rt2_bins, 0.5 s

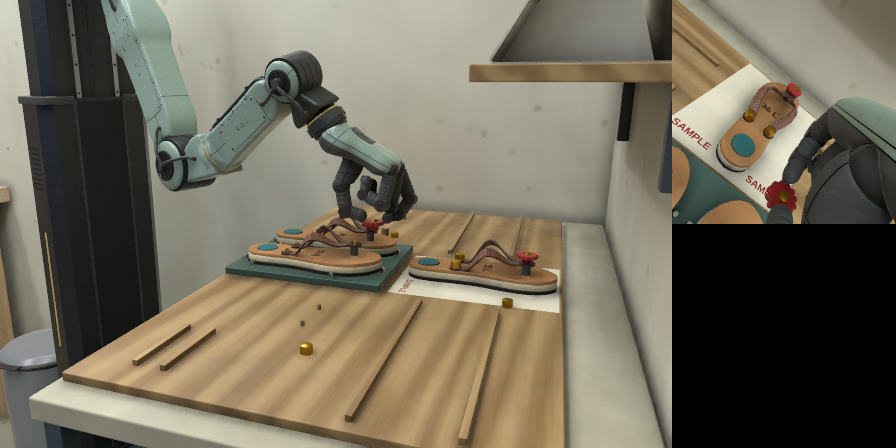R 665 51 107, 1 0 -100, 91 41 1, 13, tips 22 34 129, 24 77 131, 8 54 75, -13 51 67. Base. Camera 1212 -689 343, -63 74 -25, 76 65 0

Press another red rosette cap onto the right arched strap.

0 101 126 125 129 128 145 255 128 128 128 128 128 128 128 128 128 128 128 128 128 128 128
